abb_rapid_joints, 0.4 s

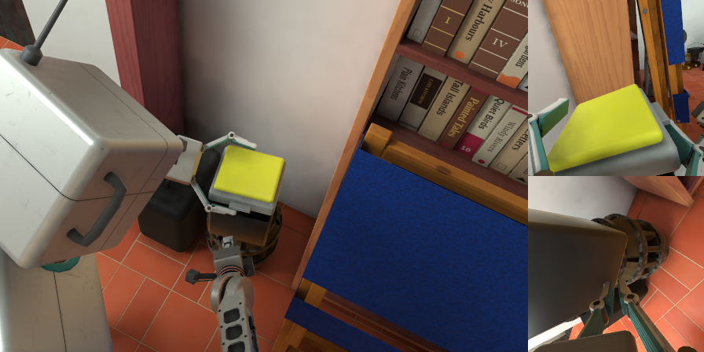R joints 96 1 -108 65 -144 18 -91, 590 188 312, 19 68 -71, 6 -73 -68, 10. L joints 25 35 -13 106 -34 11 34, 643 270 479, 86 -48 -16, -50 -79 -34, 144. Torso joints 23. Camera 379 -377 1832, 20 42 -88, 96 -28 8
T_ROB_R: MoveAbsJ [96.2,1.0,-108.0,65.2,-144.1,18.5,-90.8], vmax, fine, tool0;
T_ROB_R: g_MoveTo 9.9;
T_ROB_L: MoveAbsJ [25.0,35.2,-13.0,106.3,-34.5,11.2,33.5], vmax, fine, tool0;
T_ROB_L: g_MoveTo 144.0;
Set_torso [23.5];

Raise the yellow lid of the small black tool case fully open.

T_ROB_R: MoveAbsJ [95.8,2.2,-107.1,67.4,-145.9,19.7,-90.5], vmax, fine, tool0;
T_ROB_R: g_MoveTo 0.5;
T_ROB_L: MoveAbsJ [26.7,41.1,-23.2,118.2,-28.4,-21.6,36.4], vmax, fine, tool0;
T_ROB_L: g_MoveTo 129.1;
